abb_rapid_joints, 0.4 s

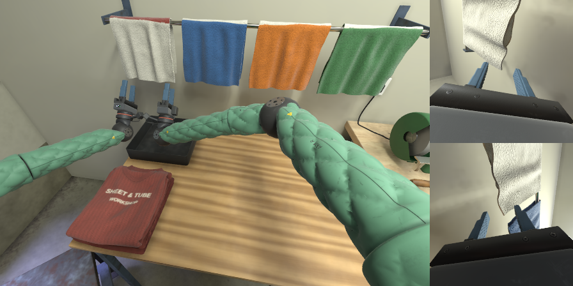R joints 82 -3 -116 66 -43 -101 28, 948 204 1114, 70 -10 71, -70 10 71, 55. L joints 58 51 -76 84 -90 -62 63, 972 389 1116, 70 -10 71, 70 -10 -71, 55. Torso joints 741. Base. Head 0 41. Camera 151 7 1508, 75 0 -66, 0 -100 0
T_ROB_R: MoveAbsJ [81.8,-2.5,-115.8,65.8,-42.8,-101.0,27.7], vmax, fine, tool0;
T_ROB_R: g_MoveTo 54.9;
T_ROB_L: MoveAbsJ [58.2,50.7,-75.9,83.7,-90.0,-62.3,63.0], vmax, fine, tool0;
T_ROB_L: g_MoveTo 55.4;
Set_torso [741.4];
Set_base [0.0,0.0,0.0];
Set_head [0.1,41.0];

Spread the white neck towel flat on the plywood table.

T_ROB_R: MoveAbsJ [82.9,-2.4,-114.6,63.4,-42.6,-97.9,28.6], vmax, fine, tool0;
T_ROB_L: MoveAbsJ [60.3,48.9,-75.1,81.4,-89.4,-59.7,63.2], vmax, fine, tool0;
Set_head [0.3,41.1];
